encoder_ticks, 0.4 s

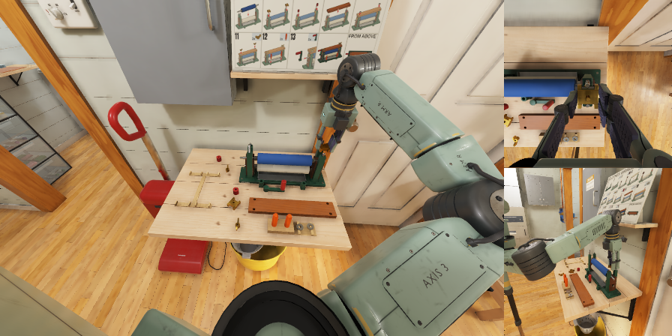R joints 49 103 -73 86 -81 101 23, 792 -35 185, 12 4 -99, 29 -96 0, 33. Torso joints 606. Base. Head 21 43. Camera 233 30 540, 68 26 -69, 36 -93 0
2605,3215,1220,3025,1125,3195,2311,33,606,0,0,2048,2288,2542

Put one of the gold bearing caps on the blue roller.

2607,3211,1218,3032,1123,3191,2314,26,606,0,0,2048,2287,2541
